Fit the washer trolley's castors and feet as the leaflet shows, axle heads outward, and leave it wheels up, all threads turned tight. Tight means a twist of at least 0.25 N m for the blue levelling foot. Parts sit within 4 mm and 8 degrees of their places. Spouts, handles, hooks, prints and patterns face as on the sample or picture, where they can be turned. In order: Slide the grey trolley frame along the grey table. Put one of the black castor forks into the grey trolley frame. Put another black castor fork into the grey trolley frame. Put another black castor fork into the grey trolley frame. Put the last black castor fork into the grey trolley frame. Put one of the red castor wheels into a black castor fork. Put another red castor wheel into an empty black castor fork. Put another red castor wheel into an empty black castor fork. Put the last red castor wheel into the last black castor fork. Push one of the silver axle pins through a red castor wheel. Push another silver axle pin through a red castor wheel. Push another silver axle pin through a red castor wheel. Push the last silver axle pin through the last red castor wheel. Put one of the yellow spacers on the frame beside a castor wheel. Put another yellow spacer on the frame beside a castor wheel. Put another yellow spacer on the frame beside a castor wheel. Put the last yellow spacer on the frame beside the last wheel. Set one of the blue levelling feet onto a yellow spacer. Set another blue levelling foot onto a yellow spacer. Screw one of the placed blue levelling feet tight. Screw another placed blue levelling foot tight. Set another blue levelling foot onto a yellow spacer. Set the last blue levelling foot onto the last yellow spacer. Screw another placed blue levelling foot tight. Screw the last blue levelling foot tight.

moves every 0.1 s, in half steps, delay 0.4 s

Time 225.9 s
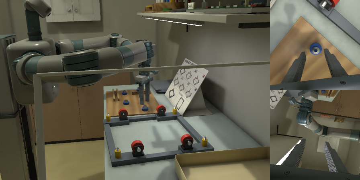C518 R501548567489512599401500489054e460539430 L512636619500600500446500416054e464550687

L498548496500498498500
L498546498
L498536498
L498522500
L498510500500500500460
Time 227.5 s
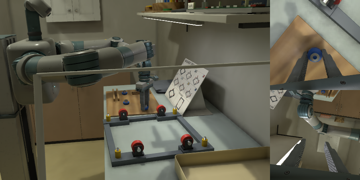C518 R501548567489512599401500489054e460539430 L512644618500600500447500415040e465555686

L474356415416476520500
L476354415414476522500
L476350415414476522500
L478348418412474522500
L477346420412474520500
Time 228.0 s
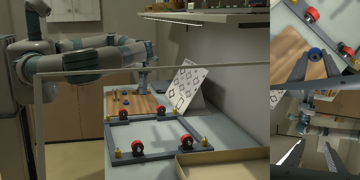C518 R501548567489512599401500489054e460538430 L508616607495594466458467416040e458549696

L479344422412474522500e467574525
L481344426414474520500
L484352432418476520500
L485366442424478519500
R498498500 L488392457438482516500
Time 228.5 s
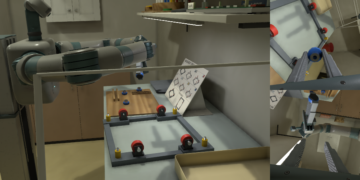C518 R501548567489512599401500489054e460538430 L504584589495554416479417448040e448560706

L491422471455486512500
L496456484473492506500
L497480492
hold
hold
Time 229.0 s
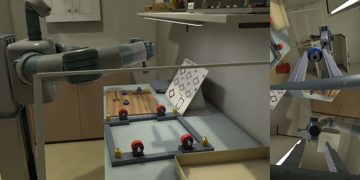C518 R501548568489512599401500489054e460538430 L501554575507499400497400501040e445576707

hold
hold
L496498500
L496498498
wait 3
R497500514
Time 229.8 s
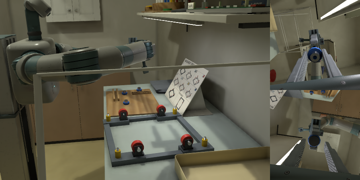C518 R501547568489512599401500489054e460538430 L500548573511488401499401512040e445581705

R495502528
R494504544
R493504550498498502500
R494504546
R493502535
